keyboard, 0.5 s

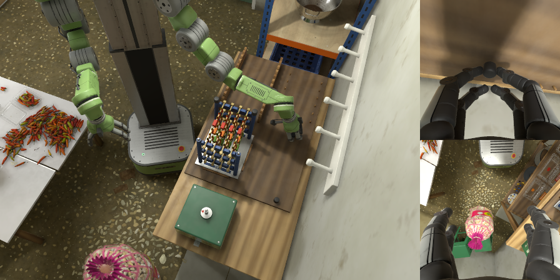R -407 1118 588, 0 100 0, 99 0 15, 126, tips 18 -74 147, 18 74 147, -18 74 147, -18 -74 147. L 398 1314 703, 42 91 -7, 17 0 98, 19, tips 18 16 147, 18 -19 147, -18 -9 144, -18 10 145. Base. Camera 1373, -1 89 46, 100 1 0

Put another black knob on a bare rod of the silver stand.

L> a55 r114 s22 e17 x15 thumb 0 -3 -1 index 0 4 -2 middle 0 4 -2 ring 0 -4 -2
